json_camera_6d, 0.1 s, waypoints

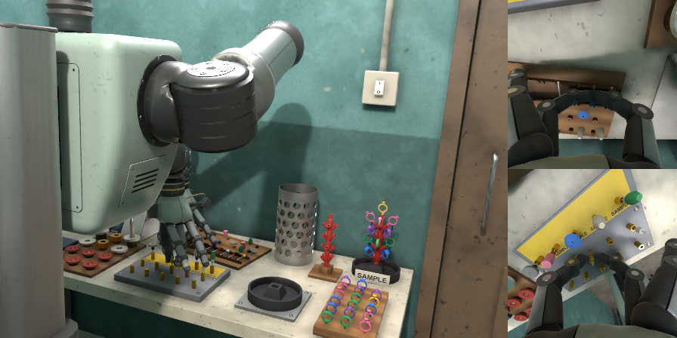R -183 200 1096, 0 99 15, 61 11 -78, 16, tips 0 -18 145, 23 101 130, 0 16 147, -23 102 130. L -201 193 1305, -1 98 19, -85 -11 52, 0, tips 0 9 128, 23 -95 135, 0 -5 130, -23 -100 131. Base. Camera 500, 5 -97 -22
{"right": {"position": [-0.183, 0.200, 1.096], "rotation": [0.793, -0.092, 0.603, 0.610, 0.115, -0.784], "gripper": 0.016, "thumb": [0.000, -0.018, 0.145], "index": [0.023, 0.101, 0.130], "middle": [0.000, 0.016, 0.147], "ring": [-0.023, 0.102, 0.130]}, "left": {"position": [-0.201, 0.193, 1.305], "rotation": [-0.534, 0.156, -0.831, -0.845, -0.109, 0.523], "gripper": 0.000, "thumb": [0.000, 0.009, 0.128], "index": [0.023, -0.095, 0.135], "middle": [0.000, -0.005, 0.130], "ring": [-0.023, -0.100, 0.131]}, "base": [0.000, 0.000, 0.000]}

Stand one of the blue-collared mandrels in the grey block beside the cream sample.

{"right": {"position": [-0.183, 0.201, 1.097], "rotation": [0.792, -0.092, 0.603, 0.610, 0.114, -0.784], "gripper": 0.017, "thumb": [0.000, -0.017, 0.145], "index": [0.023, 0.102, 0.129], "middle": [0.000, 0.017, 0.146], "ring": [-0.023, 0.102, 0.129]}, "left": {"position": [-0.202, 0.194, 1.305], "rotation": [-0.535, 0.153, -0.831, -0.845, -0.111, 0.523], "gripper": 0.000, "thumb": [0.000, 0.006, 0.127], "index": [0.023, -0.091, 0.138], "middle": [0.000, 0.000, 0.127], "ring": [-0.023, -0.094, 0.136]}, "base": [0.000, 0.001, 0.001]}
